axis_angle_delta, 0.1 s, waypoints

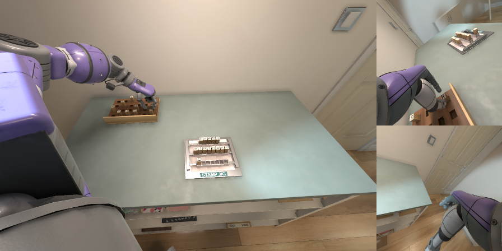R 440 -261 317, 0 0 -100, 100 0 0, 96, tips 15 -12 123, 21 106 124, 4 106 125, -13 107 122. L 385 574 69, 1 0 -100, -76 65 0, 10, tips 15 -29 124, 15 -65 125, 6 -43 74, -10 -40 66. Base. Head 46 47. Camera 144 57 525, 47 49 -74, 72 -69 0

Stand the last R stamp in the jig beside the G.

right position: 0.0 0.0 0.0; rotation: -0.84 -0.09 -0.53 0.1
left position: 0.3 -0.2 -1.6; gripper: 0.9; thumb: 0.0 0.0 0.0; index: -0.1 0.1 0.0; middle: 0.0 0.0 0.0; ring: 0.0 0.0 -0.1
base: 0.0 0.0 0.0
head: -0.1 0.0
